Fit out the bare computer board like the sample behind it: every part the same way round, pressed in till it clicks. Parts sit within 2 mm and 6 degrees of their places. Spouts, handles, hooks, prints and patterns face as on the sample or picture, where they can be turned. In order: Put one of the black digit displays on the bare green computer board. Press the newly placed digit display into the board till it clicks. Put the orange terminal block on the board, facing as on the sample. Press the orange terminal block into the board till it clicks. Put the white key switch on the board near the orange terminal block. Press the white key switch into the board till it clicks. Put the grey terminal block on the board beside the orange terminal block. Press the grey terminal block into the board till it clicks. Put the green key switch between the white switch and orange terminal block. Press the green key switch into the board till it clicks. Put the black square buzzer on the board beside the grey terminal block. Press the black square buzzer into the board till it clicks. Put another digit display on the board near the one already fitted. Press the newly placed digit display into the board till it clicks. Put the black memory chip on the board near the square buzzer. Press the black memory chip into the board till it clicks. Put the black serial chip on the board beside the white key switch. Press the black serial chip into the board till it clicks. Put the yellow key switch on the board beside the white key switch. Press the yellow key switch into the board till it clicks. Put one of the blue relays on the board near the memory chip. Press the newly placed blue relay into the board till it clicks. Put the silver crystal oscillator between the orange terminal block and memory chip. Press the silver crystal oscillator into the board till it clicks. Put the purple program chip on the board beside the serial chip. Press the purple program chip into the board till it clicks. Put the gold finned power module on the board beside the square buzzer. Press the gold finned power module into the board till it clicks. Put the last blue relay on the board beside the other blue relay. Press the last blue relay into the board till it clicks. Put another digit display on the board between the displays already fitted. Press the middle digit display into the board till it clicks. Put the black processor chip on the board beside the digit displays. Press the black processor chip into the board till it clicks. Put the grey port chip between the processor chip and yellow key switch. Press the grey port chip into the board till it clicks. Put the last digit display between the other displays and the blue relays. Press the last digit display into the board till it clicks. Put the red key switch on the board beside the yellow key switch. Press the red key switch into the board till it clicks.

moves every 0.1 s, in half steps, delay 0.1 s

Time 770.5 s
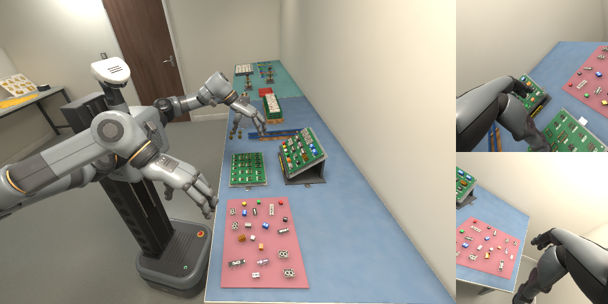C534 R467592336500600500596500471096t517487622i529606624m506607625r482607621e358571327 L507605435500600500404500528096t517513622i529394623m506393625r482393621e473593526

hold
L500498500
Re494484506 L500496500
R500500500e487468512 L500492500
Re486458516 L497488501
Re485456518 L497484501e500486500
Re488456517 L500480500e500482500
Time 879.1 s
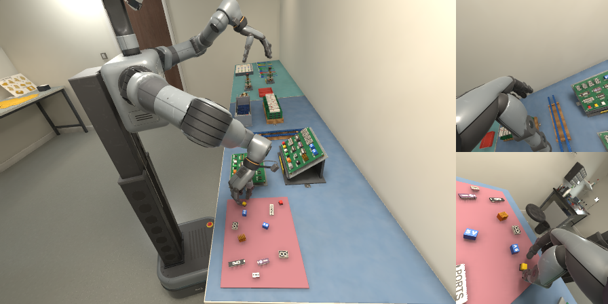C534 R496657394500600500413500450011t517527624i525565625m506544575r487540567e483551351 L527549505500600500403500477096t517513622i529394623m506393625r482393621e451537567

R500518500
R500520500t500504500i500498500
R500516500t500507500i500496500
R500510500i500496500
Rt500506500i500496500
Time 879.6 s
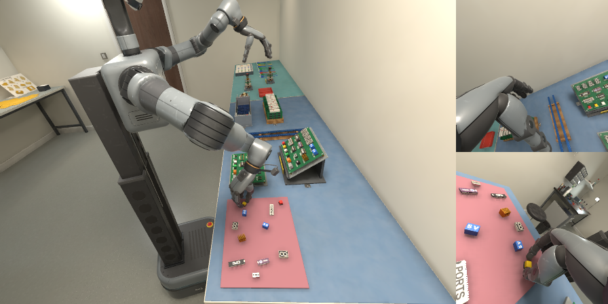C534 R496661394500600500413500450005t517532624i525563625m506544575r487540567e484553353 L527549505500600500403500477096t517513622i529394623m506393625r482393621e451537567

R499502502t500505500i500495500
hold
Rt500504499i500497499m500500499r500500499
R498498499t501508497i500494497m500500497r500500497
R500486500t501511496i499490496
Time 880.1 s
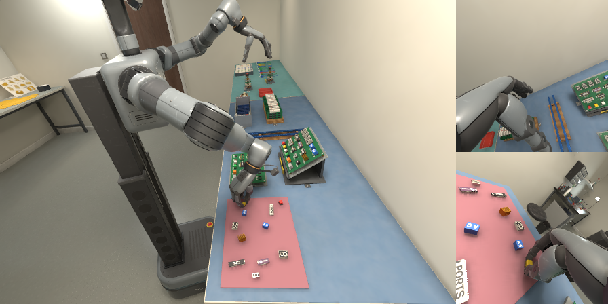C534 R496661394500600500413500450000t517535624i525560625m506544575r487540567e484554353 L527549505500600500403500477096t517513622i529394623m506393625r482393621e451537567

R501470504500502500500t502510496m500500497r500500497
R498456523500510500500t502510497m500500497r500500497
R495450549500518500500m500500497r500500497
R494460585499532502500i499489496m500500497r500500497
R492474614499542502500e534512542
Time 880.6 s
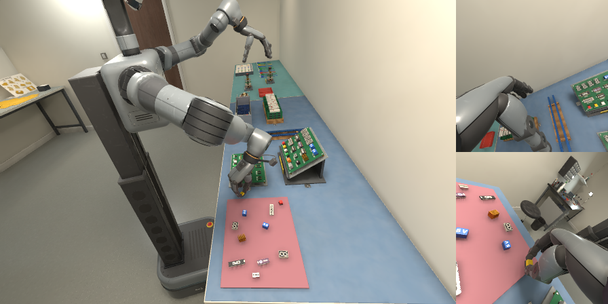C534 R495652401501600500409501460000t516537623i525560625m506544570r487540562e484550352 L526549505500600500403500477096t517513622i529394623m506393625r482393621e451537567

R493486629499548502500t503510497m500500497r500500497
R492494633499550502500
R490500632499550502500i499490497m500500497r500501498
R490502632502550501500e524534557
R490504630502550501500m500501498r500501499e522530559
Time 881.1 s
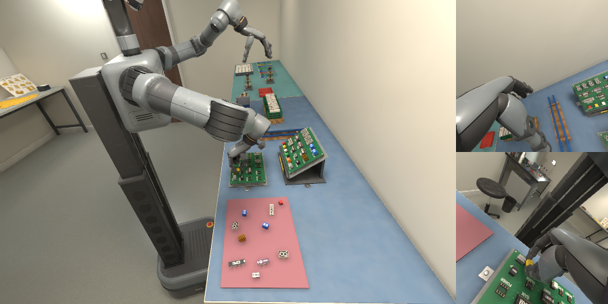C534 R493649433499600499400499499000t516537623i525560625m506544566r487541558e492557366 L527550505500600500403500477096t517513622i529394623m506393625r482393621e451537567

R492506626502548501500e516530557
R493514610502542501500m500501498r500501499
R494522585503534499500
R497526552501520498500
R498524523501510498500
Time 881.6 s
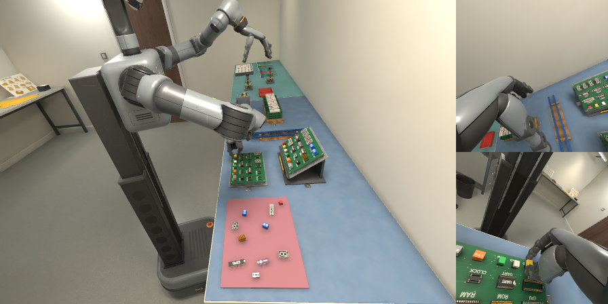C534 R491652465498600500409499540000t516537623i525560625m506545563r487542557e496566380 L527550505500600500403500477096t517513622i529394623m506393625r482393621e451537567

R500516506
hold
R500502500502500501500
hold
hold
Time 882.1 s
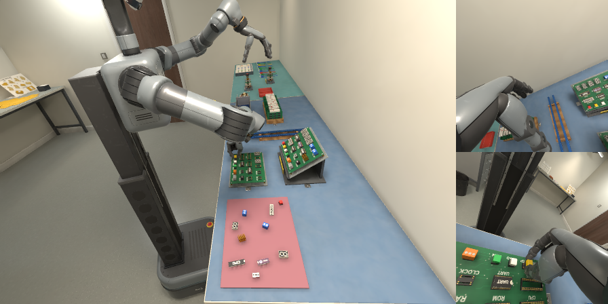C534 R491655467499600500410499543000t516537623i525560625m506545563r487542557e496568383 L527549505500600500403500477096t517513622i529394623m506393625r482393621e451537567

R500504500500504500500
R500508500499506502500
R500508500
R499506502
R499506502
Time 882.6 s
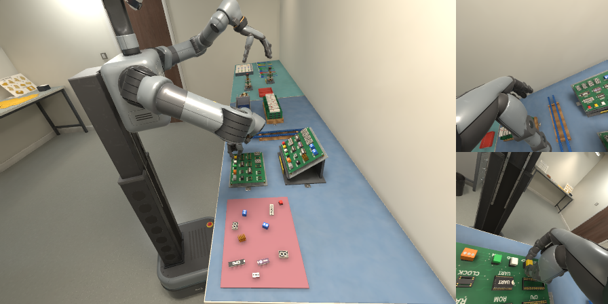C534 R491656467498600500411498545000t516537623i525560625m506545563r487542557e496569383 L527549505500600500403500477096t517513622i529394623m506393625r482393621e451537567

R498508499t504510497i499489496r500501499
hold
R500502500
hold
hold
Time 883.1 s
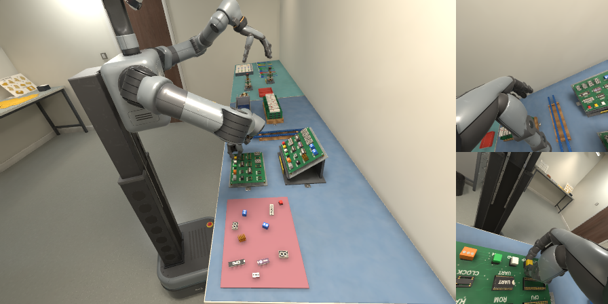C534 R491657467498600500411498545000t517536624i525559625m506545563r486543556e495570383 L527549505500600500403500477096t517513622i529394623m506393625r482393621e451537567

Rt501505498i499495498
Rt499500500i500499500
Rt500499500i500501500
R500500500t500499500i500502500
Rt500498500i500502500
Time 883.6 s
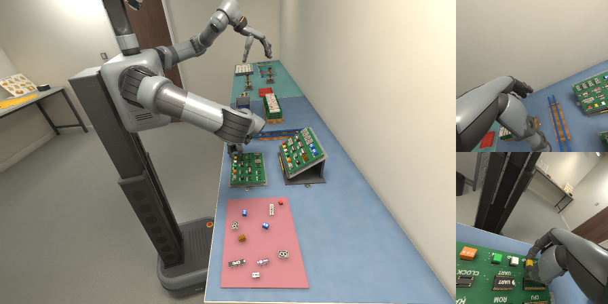C534 R491657467498600500411498545002t516535624i525561625m506545563r486543556e495570383 L527549505500600500403500477096t517513622i529394623m506393625r482393621e451537567

R500496500t500497500i500503500
R500488500i500503500
R500480500t501496500i500501500m500499504r500499503
R504480499501498498500m500500506r500497506
R511486498501496498500m500500506r500498507
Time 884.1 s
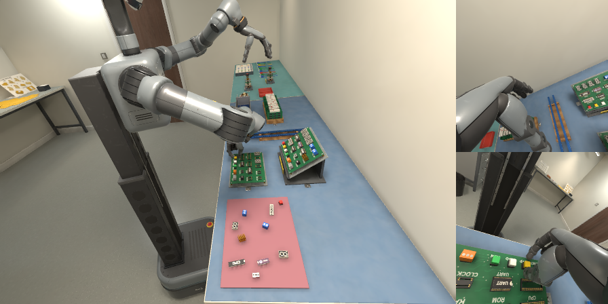C534 R491655467498600500411498545007t516531624i525564625m506545564r486543557e496569382 L527550505500600500403500477096t517513622i529394623m506393625r482393621e451537567

R518492498499494497500t500499500m500500506r500499506
R519498500499492496500m500500505r500500505
R513508500m500499505e506496513
R504516501
R499520502
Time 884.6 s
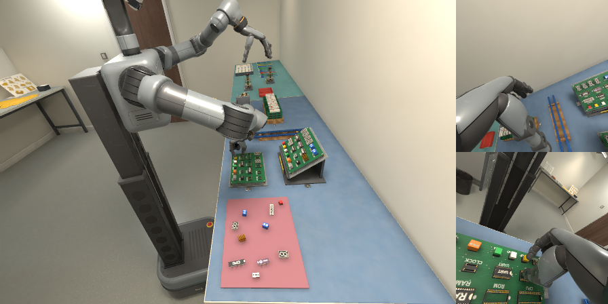C534 R495654467500600500409500541008t517529624i525563625m506544574r487541566e497567384 L527550505500600500403500477096t517513622i529394623m506393625r482393621e451537567

R497528501
R500530500
R505528498499500497500i501505502
Ri501508503
Ri501509504
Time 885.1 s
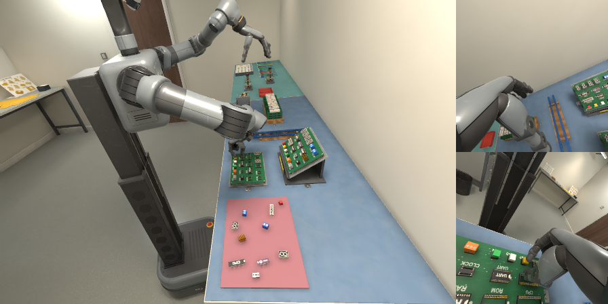C534 R493655468500600500409499540005t517529624i525558622m506544575r487541566e497568385 L525549504500600500403500477096t517513622i529394623m506393625r482393621e451537567

R508524496i501510504
R508512496i501511505
R507500492t500497500i501515504
R504490470i502515503
R499480442501502498500i501513501
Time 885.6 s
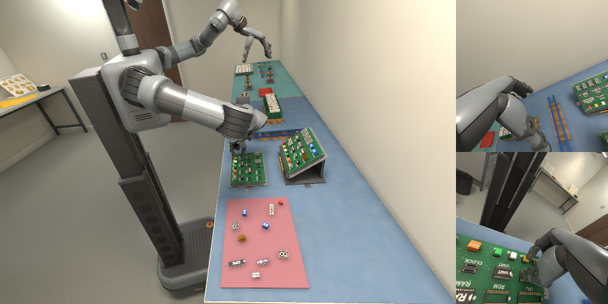C534 R494654467500600500409500540011t517528624i525567626m506544575r487541566e497567384 L527550505500600500403500477096t517513622i529394623m506393625r482393621e451537567

R501476411501504498500i500500499
R501484388500504500500i500494498e472460412
R501494375500504500500i499493499e463458411
R504498374499506502500e454460414
R504500374499506502500i500498500e451458423
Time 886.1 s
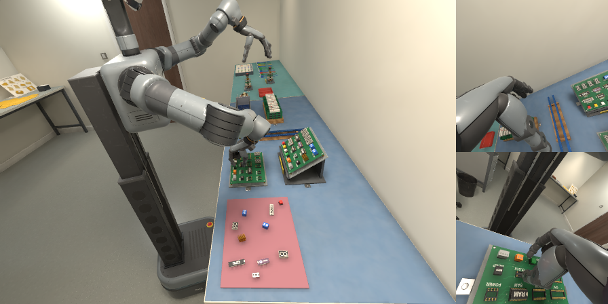C534 R495650439501600501410501544013t517526624i525568625m506544575r487541566e490558363 L526549505500600500403500477096t517513622i529394623m506393625r482393621e451537567

R504500374499504502500
R502502374499504502500
R504502374498504499500
R505504377498504499500
R504510381500504500500
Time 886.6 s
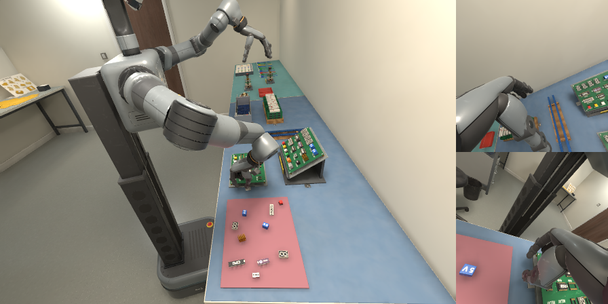C534 R496650404501600500412501548013t517526624i525567625m506544575r487541566e476547345 L527549505500600500403500477096t517513622i529394623m506393625r482393621e451537567

R503518399500504500500
R503522425
R501524454497502501500e500502500
R502524477
R500516494
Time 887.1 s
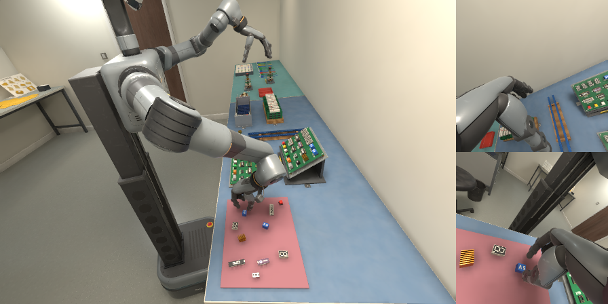C534 R496655383500600500414500551013t517526624i525567625m506544575r487541566e469544339 L527549505500600500403500477096t517513622i529394623m506393625r482393621e451537567

hold
R500500500
hold
hold
R499506502
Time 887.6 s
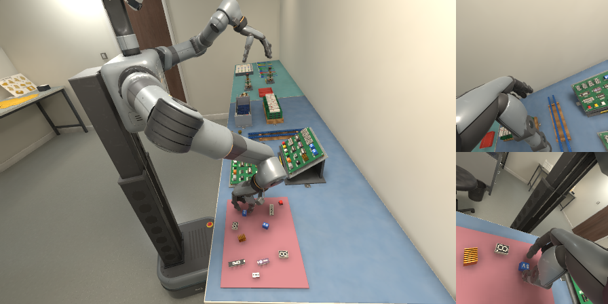C534 R497657382500600500414500550013t517526624i525567625m506544575r487541566e469545340 L527549505500600500403500477096t517513622i529394623m506393625r482393621e451537567

R499512502
R500516500500502500500
R501518498t500502500i500496500
R499516497t500505500i499493500
R498512499
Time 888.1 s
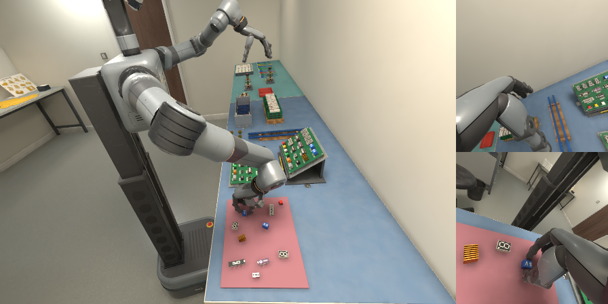C534 R497660382500600500414500551011t517527624i525565625m506544575r487541566e470547341 L527549505500600500403500477096t517513622i529394623m506393625r482393621e451537567

R500506500t500505500i499493499
Rt500504500i499493499
Rt500501499i500498499
Rt501505498i500495498m500500499r500500499
R500498500t501509497i499492497m500500497r500500497
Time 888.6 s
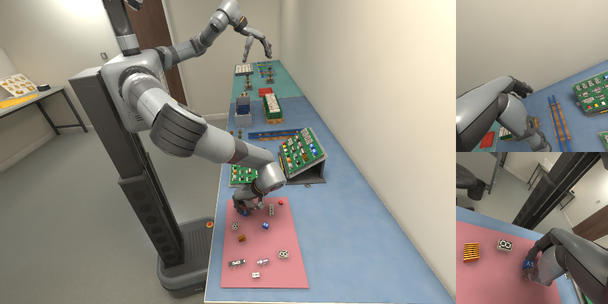C534 R497661382500600500414500551004t517531624i525559625m506544575r487541566e470548341 L527549505500600500403500477096t517513622i529394623m506393625r482393621e451537567

R501486504t501511497i499490496
R506472513500498500500m500500497r500500497
R517460538500496500500m500500497r500500497
R527458567499496502500m500500497
R541468595501494503500t503510498m500500497r500500497
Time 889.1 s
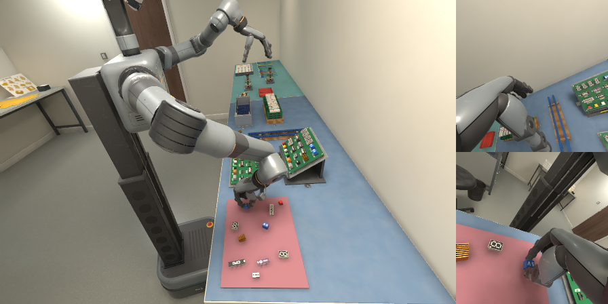C534 R499655388500600500413500550002t515532623i524558624m506544570r487541562e471546341 L526549505500600500403500477096t517513622i529394623m506393625r482393621e451537567

R550482613501492503500e561528551
R554494618499492502500m500500497r500501497
R553502616500492500500
R542508599500492500500m500500497r500501498
R534510580500494500500
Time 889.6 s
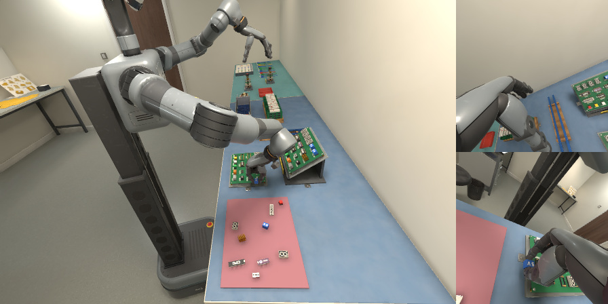C534 R513652418498600500410499543002t516532623i524558624m506544566r487542558e486554355 L527550505500600500403500477096t517513622i529394623m506393625r482393621e451537567

R522514552
R512516527m500501498r500501499
R505512510
hold
hold
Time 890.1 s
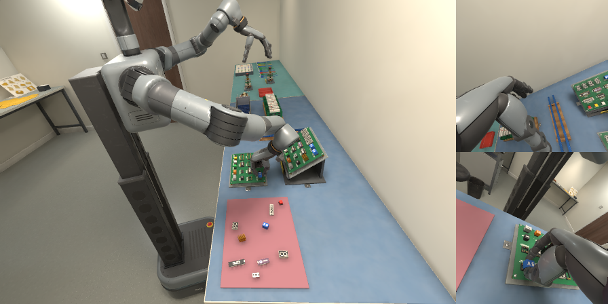C534 R517655428498600500409499542003t516532623i524558624m506545563r486543556e492561366 L527549505500600500403500477096t517513622i529394623m506393625r482393621e451537567

hold
R498502499501500498500
R497506501501502496500
R497508501499502496500
R497506501
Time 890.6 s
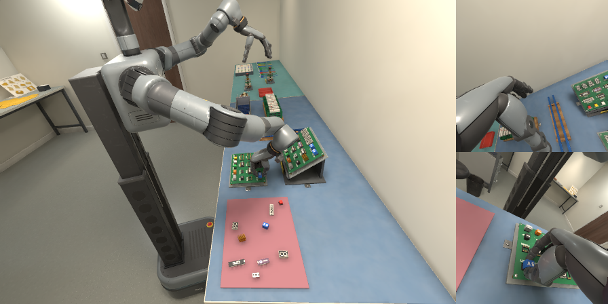C534 R517656428500600500409500543003t516532623i524558624m506545563r486543556e491561366 L527550505500600500403500477096t517513622i529394623m506393625r482393621e452537567

R500506500
R500506500
hold
R500502500
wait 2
Rt503507498i500493498
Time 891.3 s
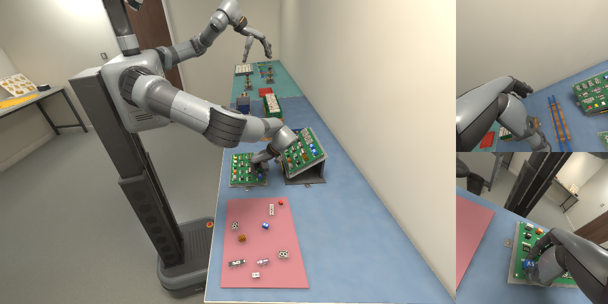C534 R517657428501600500409501542003t516532623i525558624m506545563r486543556e491562366 L527549505500600500403500477096t517513622i529394623m506393625r482393621e452537567

Rt501502499i500498499
R500500500t500499500i500501500
Rt500499500i500501500
Rt500498500i500502500
R500496500t500498500i500502500
R498486499t500497500i500503500
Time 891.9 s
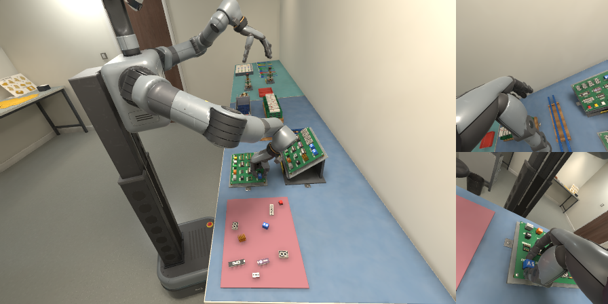C534 R517657428501600500409501542005t516531623i525560625m506545563r486543556e491562366 L527550505500600500403500477096t517513622i529394623m506393625r482393621e451537567

R500478500t500498500m500499503r500499502e502482494
R506478500500498500500i500502500m500499507r500498506
R513484498500494500500t501500500i500502500m500498507r500497507
R522492499500492500500m500500507r500499506
R527498501500490500500m500500505r500500504
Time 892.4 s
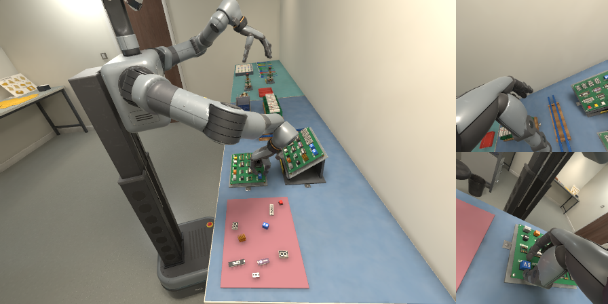C534 R518653428501600500409501541009t516528623i525564625m506543569r487541562e492559365 L527549505500600500403500477096t517513622i529394623m506393625r482393621e451537567

R516508502m500501504r500500503
R504516499
R496522501
R496530499i500501501
R499530497
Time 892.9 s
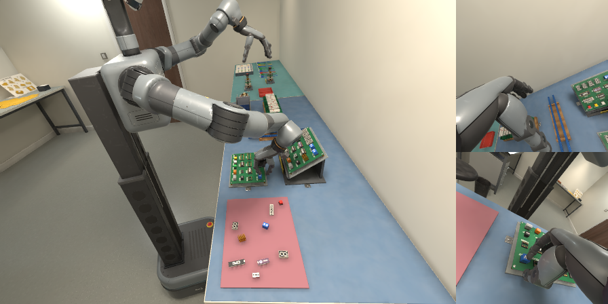C534 R521654428500600500407501536009t517528623i525563624m506544575r487540566e493560369 L526549505500600500403500477096t517513622i529394623m506393625r482393621e452537567

R503528497i500506503
Ri501508503
Ri501509503
R506526496i501510504
R504514495501500498500i501511504
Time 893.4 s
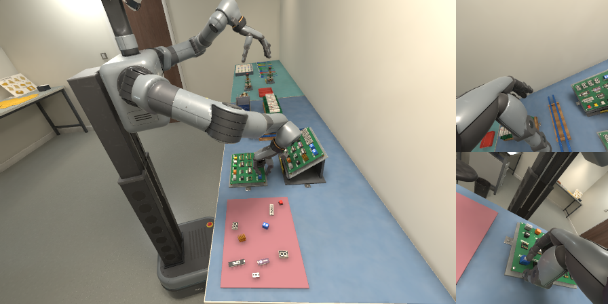C534 R520654429500600499407500536007t517528623i525559623m506544575r487540566e493561369 L526549505500600500403500477096t517513622i529394623m506393625r482393621e451537567

R501500490t500496500i501515504
R495490466i502517502
R486480436501498498500i501515501e480470453
R479478404501496498500i500501499e469460438
R473484383500496500500i499494499e458458432
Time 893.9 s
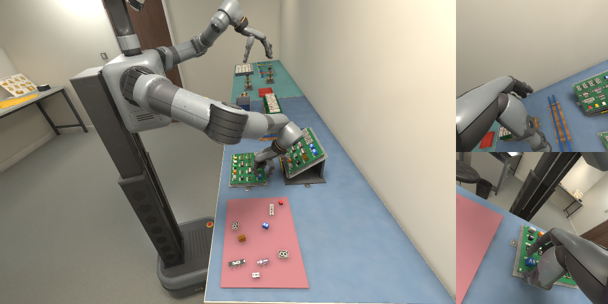C534 R521653424500600499407500536018t517525623i526575627m506544575r487540566e491557363 L527550505499600500403499477096t517513622i529394623m506393625r482393621e451537567

R472494374500496500500i499492499
R475498371500496500500
R478500369499494502500
R475500371499494502500
R475500372500496500500e461470467
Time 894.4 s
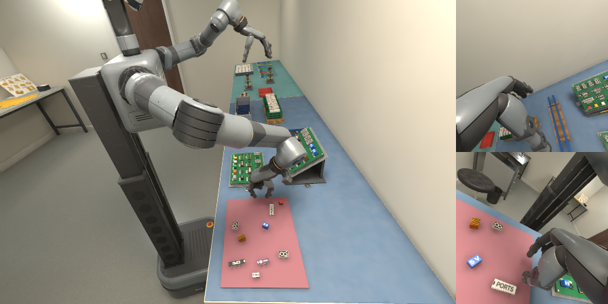C534 R514650391501600500405501532016t517524623i526570625m506544575r487540566e478548346 L527549505500600500403500477096t517513622i529394623m506393625r482393621e452537567

R473500370500496500500
R473500370499496502500
R475502371499496502500
R477508373498494499500
R477514378
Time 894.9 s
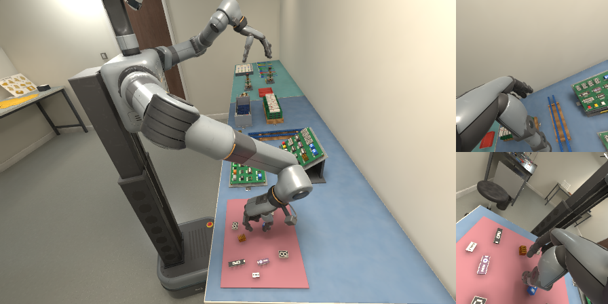C534 R506650351500600501404500528016t517524623i526569625m506544575r487540566e468542339 L526549505500600500403500477096t517513622i529394623m506393625r482393621e451537567

R481522398498496499500
R485532423
R491534454e514524507
R497528480
R501516496
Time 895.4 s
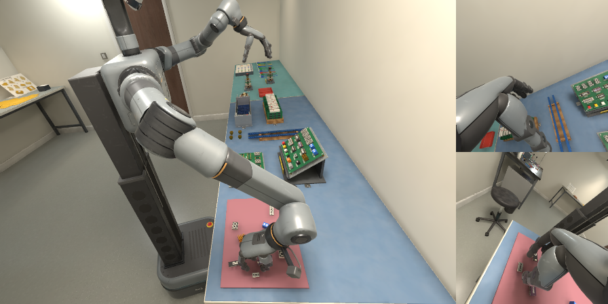C534 R501655327500600500403500525016t517524623i526569625m506544575r487540566e466546338 L526549505500600500403500477096t517513622i529394623m506393625r482393621e451537567

hold
R499500502500498500500
hold
hold
R500510500
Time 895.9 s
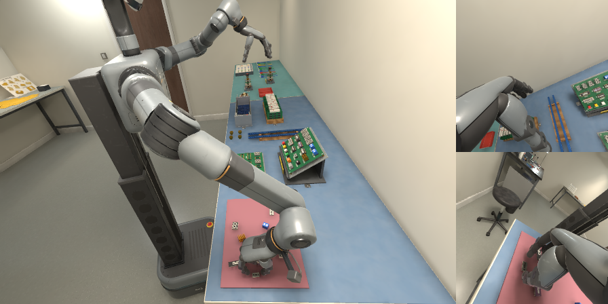C534 R501658326500600500403500524016t517524623i526569625m506544575r487540566e467547339 L527549505500600500403500477096t517513622i529394623m506393625r482393621e452537567

R500518500500498500500
R498520499
R500516500t500501500i500496499
R500508500t500503500i499494499
hold
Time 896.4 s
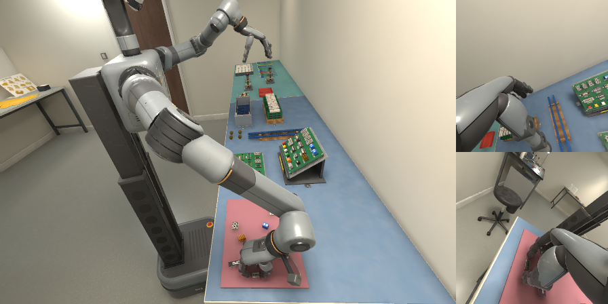C534 R501662326500600500403500523016t517524623i525569625m506544575r487540566e468550340 L527549505500600500403500477096t517513622i529394623m506393625r482393621e452537567

R500502500t500504500i500496500
Rt500504500i500497500
Rt500504500i500497500
Rt500505500i499496500
Rt500501500i500501500
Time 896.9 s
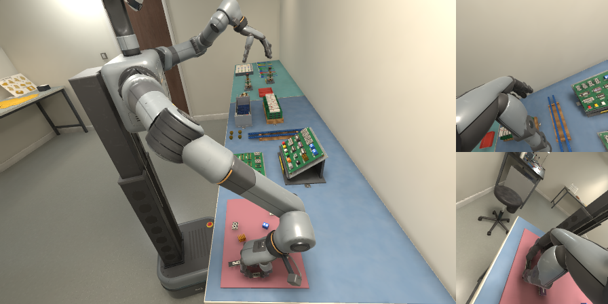C534 R501662326500600500403500523009t517527624i525562625m506544575r487540566e468550340 L527550505500600500403500477096t517513622i529394623m506393625r482393621e452537567

Rt501505499i500497499m500500499r500500499
Ri500496498m500500497r500500497
Rt501506499i500495499
Rm500500497r500500497
R498500499m500500497r500500497
